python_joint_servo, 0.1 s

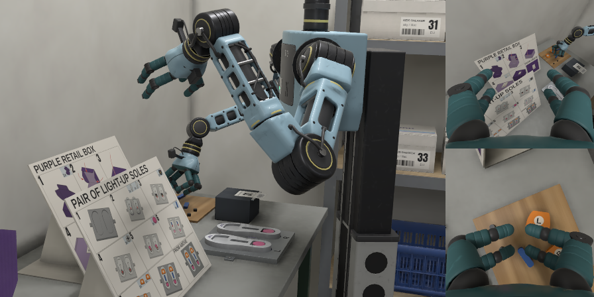R joints -24 62 -3 105 73 -50 50, 385 -352 60, 29 32 -90, 73 -68 -1, 14, tips 18 -15 109, 19 15 109, -19 15 109, -19 -15 109. L joints 17 47 17 134 94 -90 78, 412 198 455, 44 -69 -57, -85 -53 0, 85, tips 19 51 131, 19 -51 131, -19 -51 131, -19 51 131. Torso joints 836. Base. Camera 384 1582 592, -7 -98 -19, -100 6 3
right.servo_j([-0.426, 1.075, -0.049, 1.836, 1.277, -0.880, 0.871])
right.gripper.move(0.014)
right.move_thumb(0.018, -0.015, 0.109)
right.move_index(0.019, 0.015, 0.109)
right.move_middle(-0.019, 0.015, 0.109)
right.move_ring(-0.019, -0.015, 0.109)
left.servo_j([0.305, 0.817, 0.301, 2.337, 1.639, -1.578, 1.365])
left.gripper.move(0.085)
left.move_thumb(0.019, 0.051, 0.131)
left.move_index(0.019, -0.051, 0.131)
left.move_middle(-0.019, -0.051, 0.131)
left.move_ring(-0.019, 0.051, 0.131)
torso.move(0.836)
base.move(0.000, 0.000, 0.000)

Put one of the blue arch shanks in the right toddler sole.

right.servo_j([-0.419, 1.085, 0.026, 1.608, 1.561, -0.939, 0.433])
right.gripper.move(0.013)
right.move_thumb(0.019, -0.015, 0.109)
right.move_index(0.019, 0.014, 0.109)
left.servo_j([0.306, 0.818, 0.299, 2.337, 1.638, -1.578, 1.365])
left.gripper.move(0.086)
left.move_middle(-0.019, -0.052, 0.131)
